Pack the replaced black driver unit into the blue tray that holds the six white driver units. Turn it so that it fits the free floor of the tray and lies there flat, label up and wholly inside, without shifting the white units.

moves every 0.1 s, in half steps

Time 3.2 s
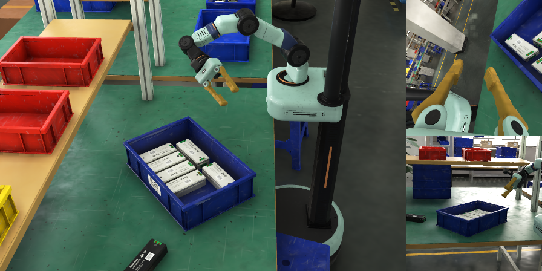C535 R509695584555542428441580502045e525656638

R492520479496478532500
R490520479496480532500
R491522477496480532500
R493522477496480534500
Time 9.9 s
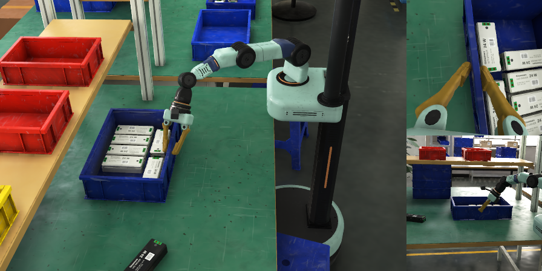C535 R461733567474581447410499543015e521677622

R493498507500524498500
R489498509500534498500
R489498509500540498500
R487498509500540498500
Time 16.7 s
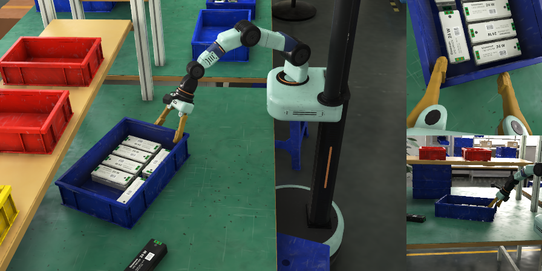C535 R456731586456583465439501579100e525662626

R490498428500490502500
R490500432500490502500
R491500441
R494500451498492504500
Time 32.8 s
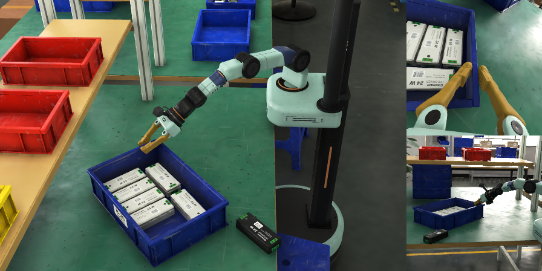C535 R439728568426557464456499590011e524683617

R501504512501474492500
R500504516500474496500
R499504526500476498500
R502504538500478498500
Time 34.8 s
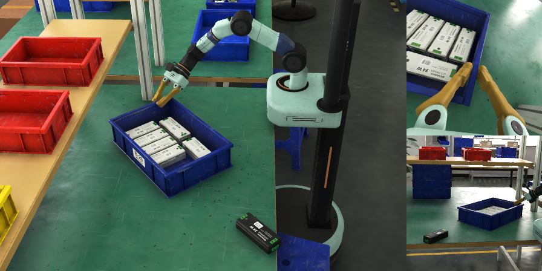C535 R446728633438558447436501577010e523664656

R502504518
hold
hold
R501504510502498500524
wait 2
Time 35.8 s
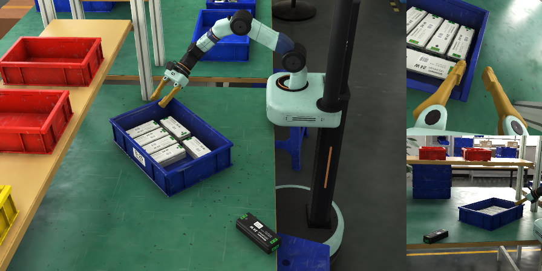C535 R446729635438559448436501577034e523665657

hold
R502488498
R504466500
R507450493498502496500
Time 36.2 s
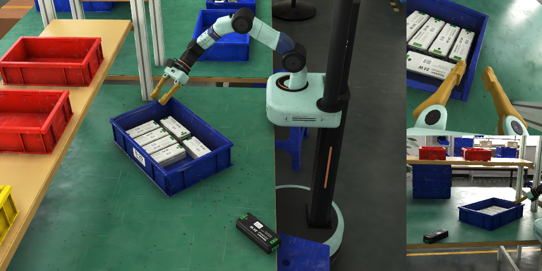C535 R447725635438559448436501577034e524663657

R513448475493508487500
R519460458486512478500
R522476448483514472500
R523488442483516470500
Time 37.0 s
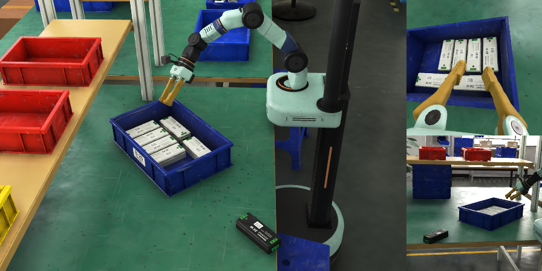C535 R456716613451569446460537584034e531654647

R529494443481516470500
R528494445483516470500
R528494445483516470500
R528494445481518470500
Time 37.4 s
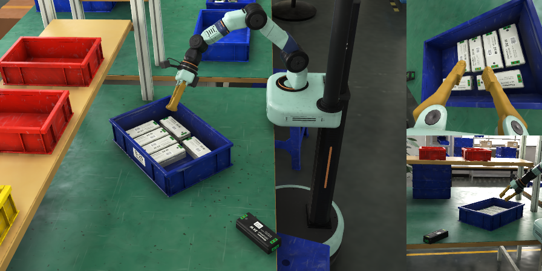C535 R462715601459572444481554582034e532653642

R528494445481518470500
R528494445481516470500
R530496445483516470500
R530498445481516470500
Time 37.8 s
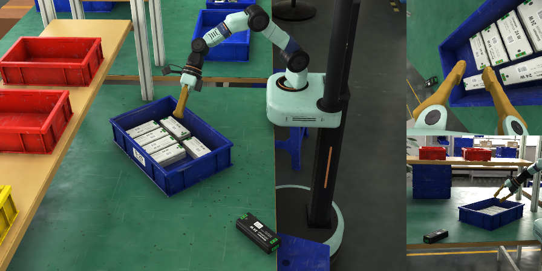C535 R468714590468573439504565576034e533653638

R529496443481516472500
R529496443481516472500
R531498443483516470500
R530498445483516470500
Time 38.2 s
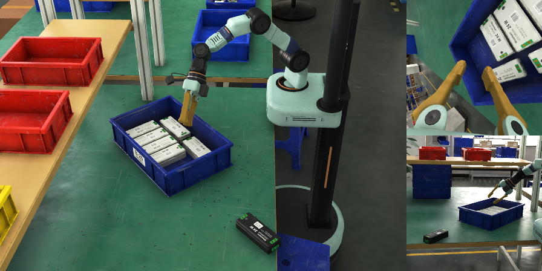C535 R474714578475571434527571565034e534654634

R529500443481516470500
R529500443481516470500
R531500441483516470500
R531500441483516472500
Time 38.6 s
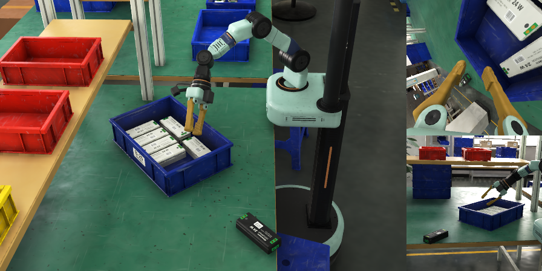C535 R481714565482567428550569552034e534655630

R531502439481518472500
R531502439481518470500
R531502437481516470500
R531502437481516470500
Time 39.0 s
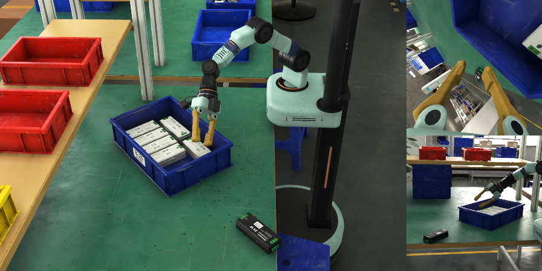C535 R487714552486561422570562536034e534657625

R533502437483516472500
R536504436483516472500
R536504436481518472500
R538506434481518470500
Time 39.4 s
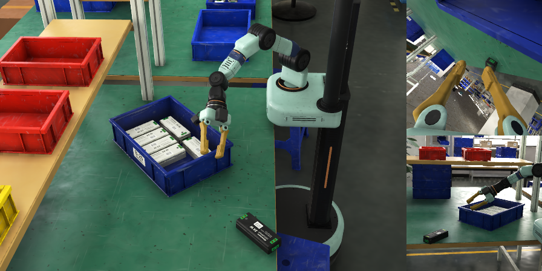C535 R495715539488554417585549520034e536660619

R540506434481516470500
R542506434483516472500
R544506435483516472500
R546506433481518472500
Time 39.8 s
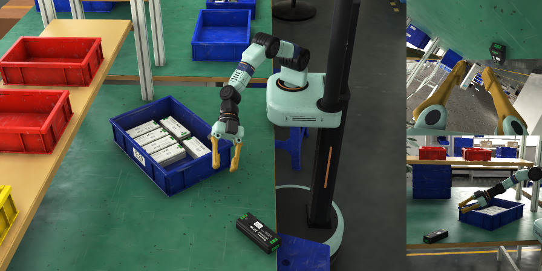C535 R504717525489546412595531504034e538664612

R548506433481518472500
R550506435483516472500
R549506437483516472500
R547512441485516474500
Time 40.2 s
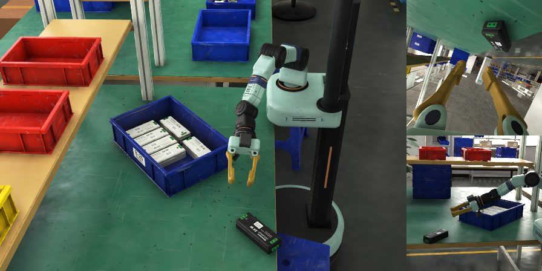C535 R514718511486538409599510489034e543670604

R542524446486514478500
R529536455490508485500
R512546467495504491500
R500542480
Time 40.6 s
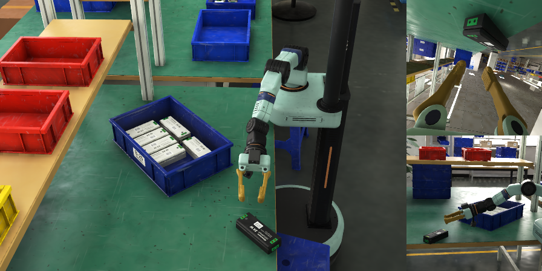C535 R519726502485535407599499484034e547680598

R499522492
R498506500
hold
hold
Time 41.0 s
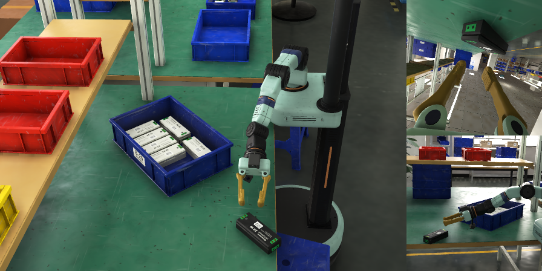C535 R519728502485534407599500484034e546684598

R493518493498502502466
R488534484
R490540485
R495534491
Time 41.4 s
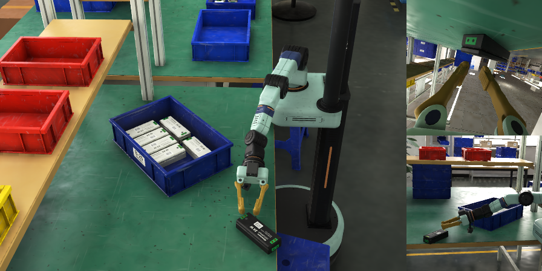C535 R517734499484534407599500483010e546693597

R498528496
R500520498
R500516500
R500512502
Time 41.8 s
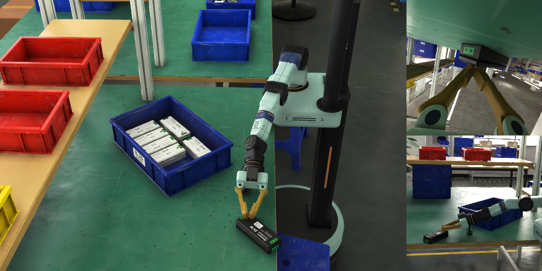C535 R517737499484532407599500483000e546699597

R500514502
R500516500
hold
hold
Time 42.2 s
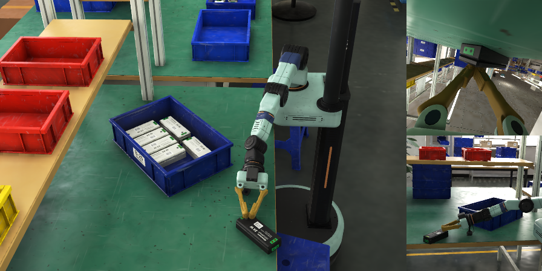C535 R517737499484532407599500483000e546701597

hold
R498514504
R497512510502498498500
R494512519504496498500
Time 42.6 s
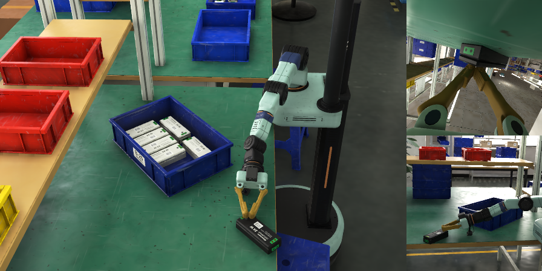C535 R517737499485531406599500484000e546699597

R490512531506498499500
R489512543510502499500
R488512549510502499500
R491512557514500498500
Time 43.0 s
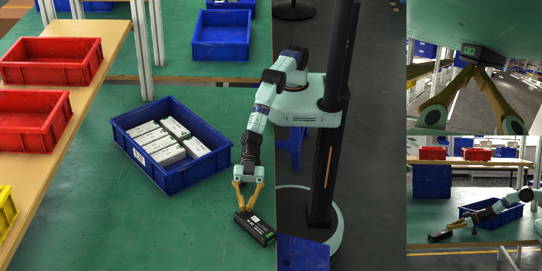C535 R516737507486534407599500485000e543689598

R495510564514500498500
R498510566514500498500
R500510566514502498500
R502510567514500498500
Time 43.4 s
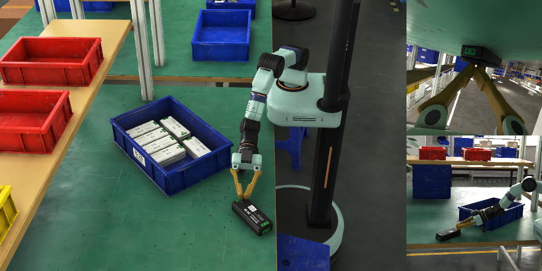C535 R516737520486542410599500484000e542677602

R503510565512500497500
R505510563512500497500
R505510559510500499500
R504508549510500499500
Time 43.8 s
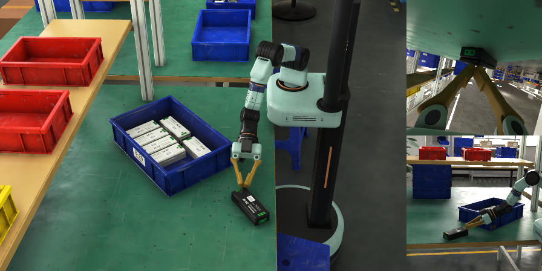C535 R517738531486547413599500484000e541669606

R503508541508500499500
R503508529
R502508520
hold
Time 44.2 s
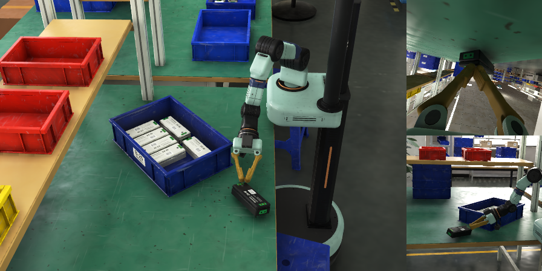C535 R517738536486549414599500484000e541666609

hold
hold
hold
R498500500500500500500
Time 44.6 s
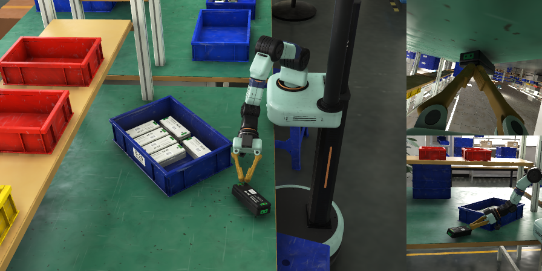C535 R517738536486549414599500484000e541666609

hold
hold
hold
hold
R509482493504494498540
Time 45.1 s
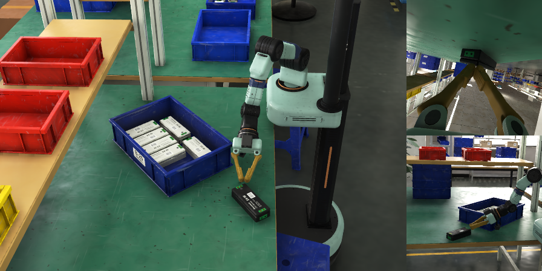C535 R517738536486549414599500484000e541666609

R518468484508490497540
R521466472512486497540
R518476466512484497540
R510486465510484499540
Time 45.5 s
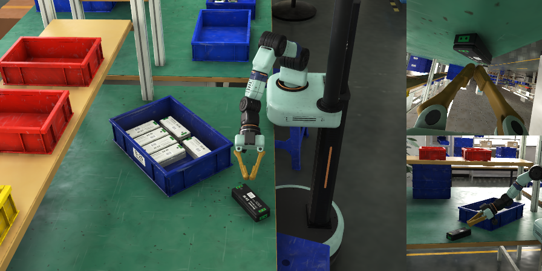C535 R521732531494555417600500493007e544663609

R506492468510486499540
R505494470508486499540
R505492470508486499540
R505494470508488501538
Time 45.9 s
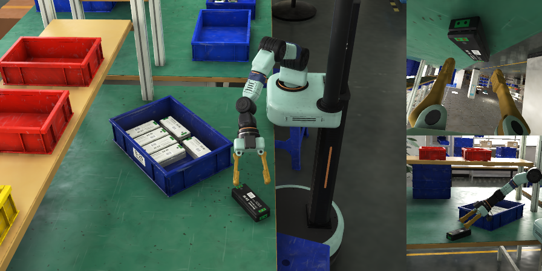C535 R522730524503561421600499503087e543666607

R505496470508488501500
R505496474508488501500
R500500480510492501500
hold
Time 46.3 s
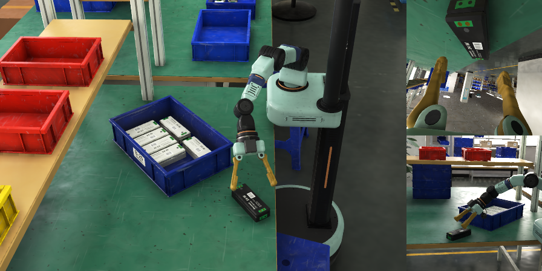C535 R523730519508566425599500511100e542672604

R498500498502498500500
hold
R500500500500500500500
hold
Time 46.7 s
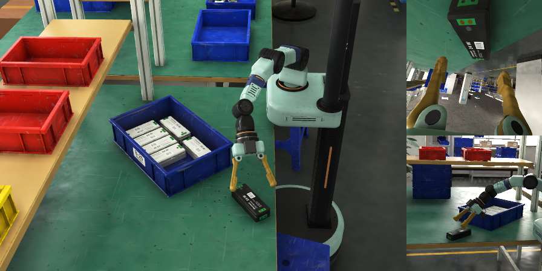C535 R522730518509567426599500512100e542674603

R500500500
hold
R498512500502498500500
R498536496506494501500
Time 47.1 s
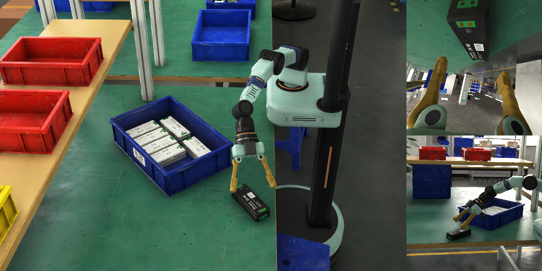C535 R522732518509568427599500513100e542674603

R499552492508494501500
R499556492506496501500
R501550494504498500500
R501540494
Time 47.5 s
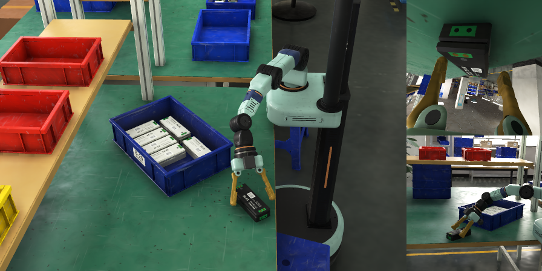C535 R522743517511571430599499516100e541686600

R500526496
hold
hold
hold
hold
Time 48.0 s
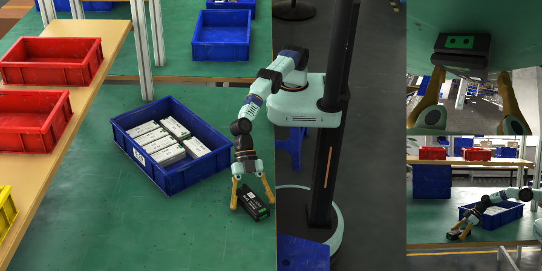C535 R522745516511571430599500515100e541689600

R500500500500500500460
R500500500500500500460
R500500500500500500460
R500498500500500500460
R500500500500500500460
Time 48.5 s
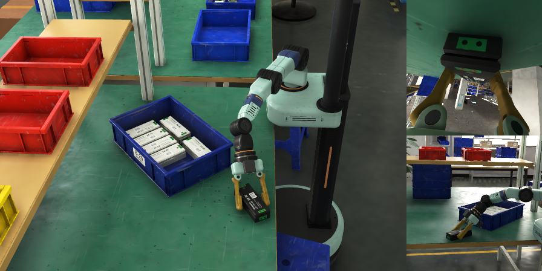C535 R522745516511571430599500516060e541690600

R500500500500500500465
hold
hold
hold
hold
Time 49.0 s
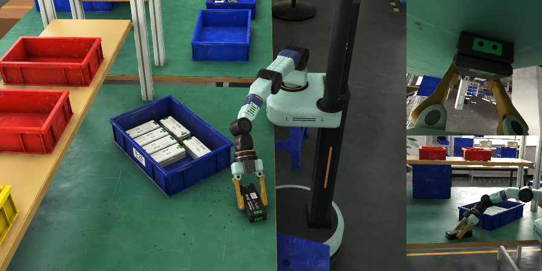C535 R522745516511571430599499516049e541690600

R500480502
R499456506498500502500
R497430510496502500500
R496414516492506499500
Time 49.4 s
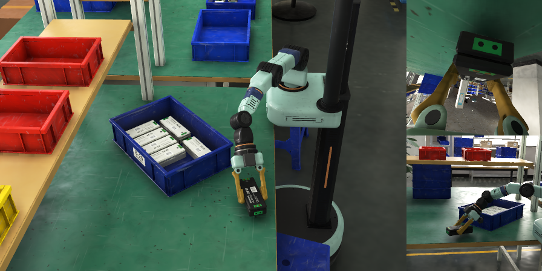C535 R522737517511570429599500515049e541682601

R492404521488514497500
R483404526485522494500
R471424527485528492500
R461450526487532490500
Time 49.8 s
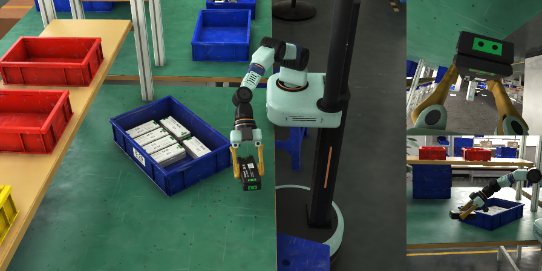C535 R519719522502562422600497501049e543665608

R453468523489534489500
R449476522491534487500
R447480524493536489500
R446482528493536491500
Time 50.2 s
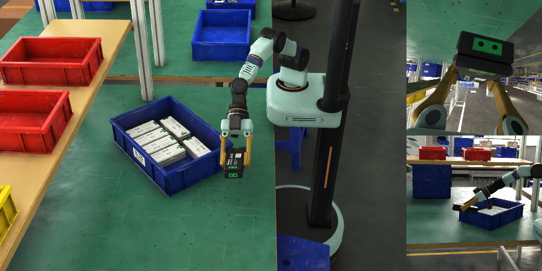C535 R508713526488557419597488477049e543660612

R444484532495536493500
R440484535494538495500
R435486541496538498500
R430492546500538502500
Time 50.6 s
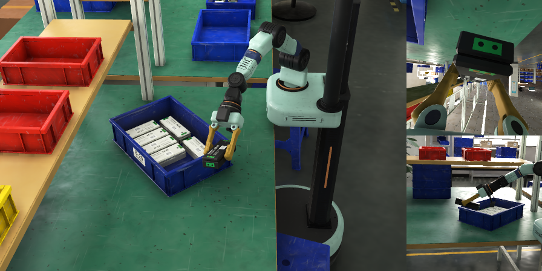C535 R496710534469555423586483453049e543657616

R428496552503538506500
R427500558507538509500
R426506562509536509500
R428512562511536509500
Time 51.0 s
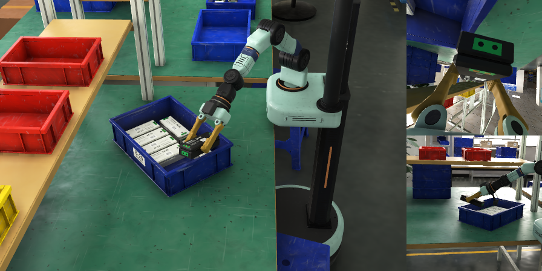C535 R480710545447556436572489431049e542656617

R434520563511534509500
R443526558511532505500
R457538543512524499500
R473550527513514493500
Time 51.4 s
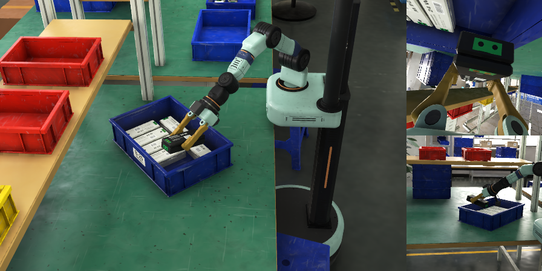C535 R468716557433558453555497417049e539659617

R486554513511506489500
R498548504509502489500
R502530500507500493500
hold
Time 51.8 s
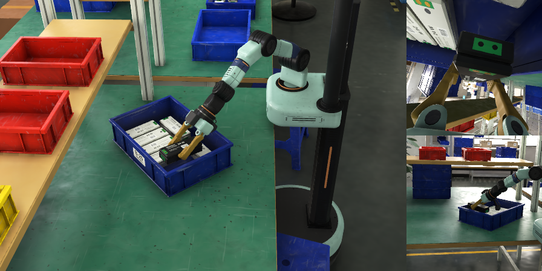C535 R466726558436566460553499415049e536664614

hold
hold
hold
R494514495502500496500
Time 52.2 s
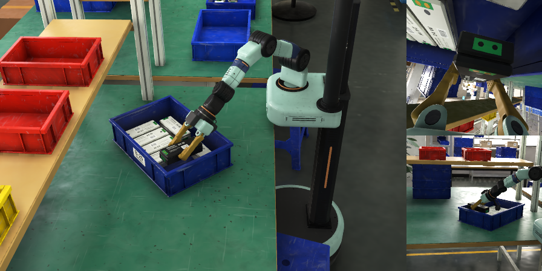C535 R466726558437566460553499415049e536664614

R489530493505500493500
R487546490505500493500
R489550491503498492500
R494550495
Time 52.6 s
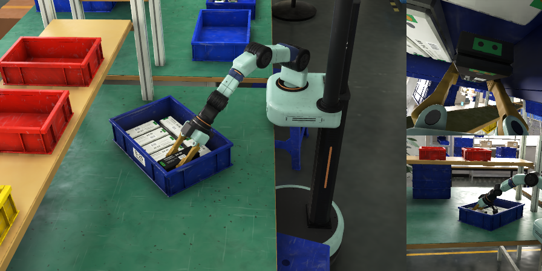C535 R464736556441571462553499415049e533672611

R498544500
R500536502
R502526500
R502514500
